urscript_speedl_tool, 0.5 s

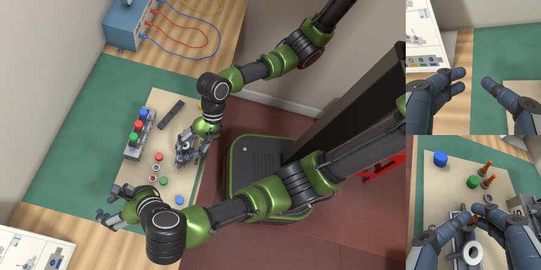R 30 821 312, -58 63 -51, -81 -50 30, 1, tips 0 -11 146, 12 6 146, -12 9 147. L -152 718 127, -73 68 6, 27 21 94, 20, tips 0 19 145, 12 -19 146, -12 -18 146. Camera 880, 10 90 42, 99 -11 0

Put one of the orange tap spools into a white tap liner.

speedl(in_tool([0.000, 0.000, 0.000, 0.00, 0.00, 0.00]), a=5) # right
rq_move(223) # right
set_thumb([0.000, -0.017, -0.001]) # right
set_index([0.000, 0.022, 0.000]) # right
set_middle([0.000, 0.018, -0.002]) # right
speedl(in_tool([0.000, 0.000, 0.000, 0.00, 0.00, 0.00]), a=5) # left
rq_move(214) # left
set_thumb([0.000, 0.000, 0.000]) # left
set_index([0.000, 0.000, 0.000]) # left
set_middle([0.000, 0.000, 0.000]) # left
